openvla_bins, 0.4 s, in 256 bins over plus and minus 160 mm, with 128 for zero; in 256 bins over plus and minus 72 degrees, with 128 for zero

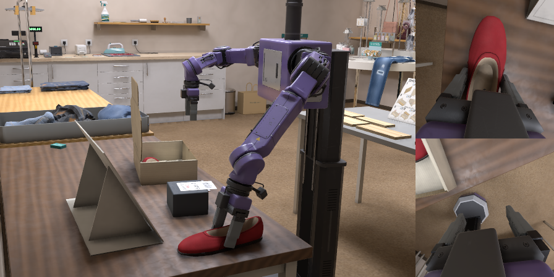R -73 -102 2128, -3 96 26, -22 -26 94, 94. L 40 258 1283, -29 95 10, -40 -22 89, 75. Base. Camera 1379, 2 -97 -24

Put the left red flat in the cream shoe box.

128 128 128 128 128 128 254 128 126 127 128 128 128 158 128 128 128
